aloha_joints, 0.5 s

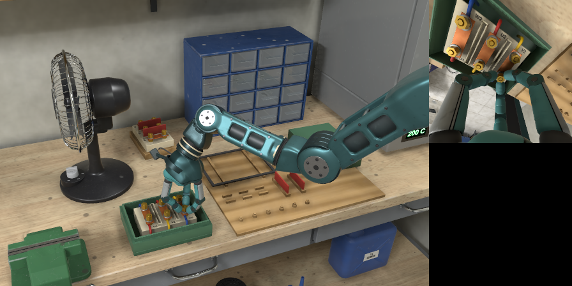R joints -6 32 69 32 -77 126, 588 113 75, 0 0 -100, -50 -86 0, 14, tips 0 -16 151, 14 8 151, -13 7 152. Torso joints 825. Base. Camera 12 836 833, 48 -70 -53, -82 -57 2
[-0.111, 0.567, 1.196, 0.555, -1.342, 2.198, 0.10, 0.000, -0.016, 0.151, 0.014, 0.008, 0.151, -0.013, 0.007, 0.152, 0.825, 0.000, 0.000, 0.000]

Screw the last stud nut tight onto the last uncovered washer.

[-0.087, 0.796, 0.759, 0.688, -1.690, 1.395, 0.00, 0.000, -0.004, 0.145, -0.003, -0.002, 0.141, 0.006, -0.003, 0.140, 0.824, 0.000, 0.000, 0.000]
